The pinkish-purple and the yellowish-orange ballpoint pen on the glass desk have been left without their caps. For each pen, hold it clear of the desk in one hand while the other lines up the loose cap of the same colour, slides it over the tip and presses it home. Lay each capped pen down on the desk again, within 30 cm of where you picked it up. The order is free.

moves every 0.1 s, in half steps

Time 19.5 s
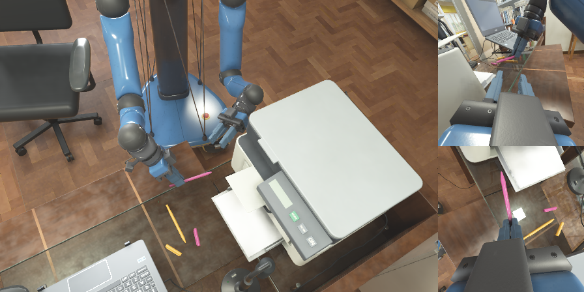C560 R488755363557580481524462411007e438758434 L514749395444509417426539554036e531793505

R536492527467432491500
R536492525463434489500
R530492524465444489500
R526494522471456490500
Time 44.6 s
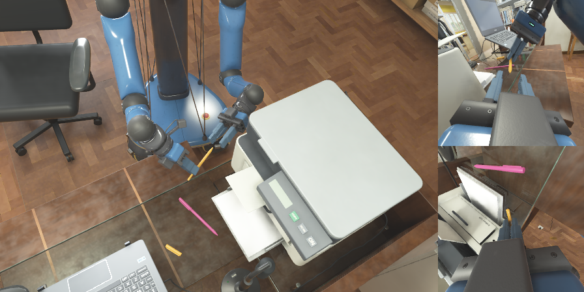C560 R498752371566572480442567547006e441764439 L514749396444509418426539555036e532793505

R500502500
hold
hold
R506502506
R515500519
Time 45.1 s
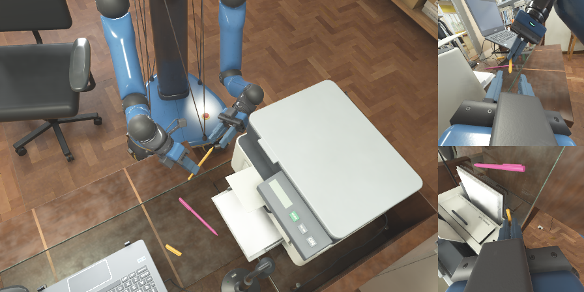C560 R499752372566572480442567547006e441764439 L514749396444509418426539555036e532793505

R525498536
R532496549
R538496557
R538496555
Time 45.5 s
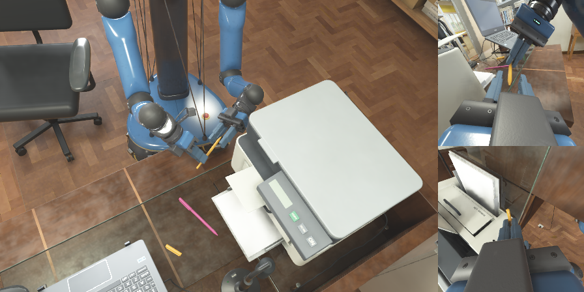C560 R506751382566572480442567547006e445767444 L514749396444509418426539555036e532793505

R530498547
R523498536
R514500521
R505502508
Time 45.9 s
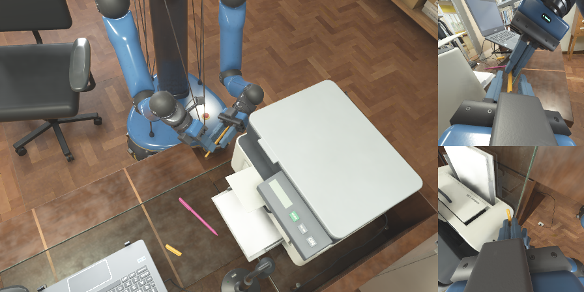C560 R511750391566572480442567547006e449770448 L514749396444509418426539555036e532793505

R502502502
hold
hold
L498502498500498500464
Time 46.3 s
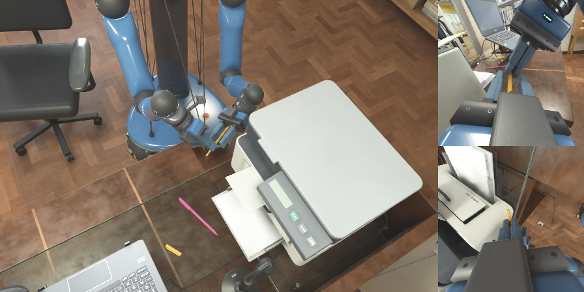C560 R512750392566572480442566547006e449770448 L514749396444509418426539555036e532793505

hold
hold
hold
hold
